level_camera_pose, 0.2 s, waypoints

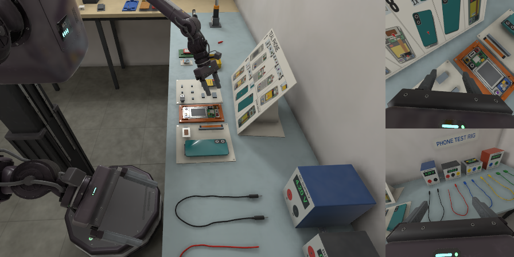R -100 459 196, 88 46 -10, -15 7 -99, 110. L 99 628 841, 38 86 -34, -67 0 -74, 65. Base. Camera 681, 0 73 69, 100 0 0
R475615299588546490485507401110 L525657460538586466433500426065 B500500500

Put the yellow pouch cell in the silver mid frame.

L524657466542586473446500416065
